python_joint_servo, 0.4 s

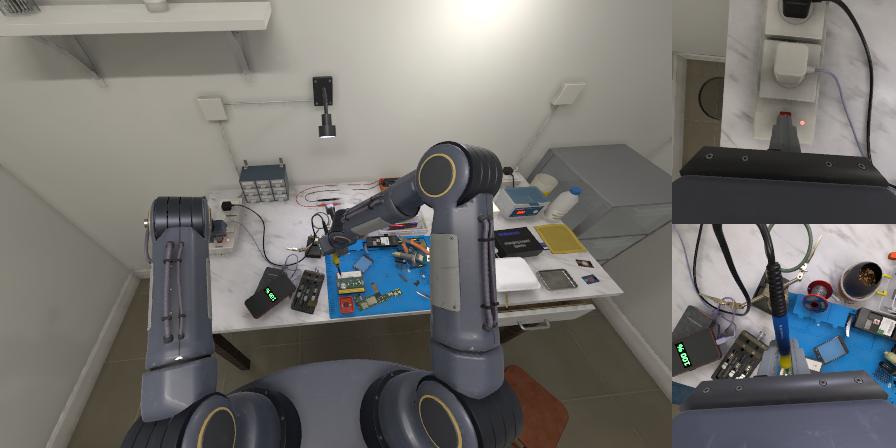R joints -14 52 3 103 -65 21 53, 522 -47 129, 33 12 -94, 34 -94 0, 16. L joints 1 71 -41 60 39 33 -41, 668 374 60, 34 4 -94, 0 -100 -4, 0. Torso joints 568. Base. Head -6 50. Camera 50 -7 827, 64 -7 -77, -10 -99 0
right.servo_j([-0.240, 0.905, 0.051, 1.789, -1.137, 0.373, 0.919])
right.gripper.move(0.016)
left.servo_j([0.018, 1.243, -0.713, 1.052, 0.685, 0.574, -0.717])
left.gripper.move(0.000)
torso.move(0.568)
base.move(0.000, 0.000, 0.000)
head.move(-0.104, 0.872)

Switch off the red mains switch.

right.servo_j([0.047, 0.898, 0.374, 1.759, -1.035, 0.479, 0.250])
right.gripper.move(0.000)
left.servo_j([0.029, 1.262, -0.707, 1.036, 0.687, 0.570, -0.716])
head.move(-0.106, 0.870)
